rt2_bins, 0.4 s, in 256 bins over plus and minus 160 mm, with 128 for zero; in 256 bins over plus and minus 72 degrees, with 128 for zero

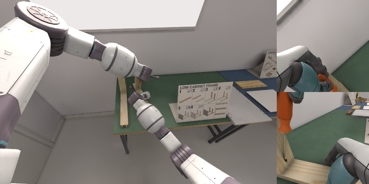R 752 -12 820, 50 21 -84, 38 -93 0, 34, tips 22 20 153, 22 94 155, 9 55 79. L 800 5 1018, 32 17 -93, -94 -2 -33, 5, tips 33 -47 151, 35 -78 155, 8 -67 152. Base. Head 2 46. Camera 124 3 1538, 70 3 -72, 4 -100 0

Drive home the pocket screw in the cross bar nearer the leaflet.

0 128 128 128 128 128 128 214 128 128 128 128 128 128 128 128 128 127 129 128 134 131 106 254 128 128 128 128 128 128 128 128 128 128 128 128 128 128
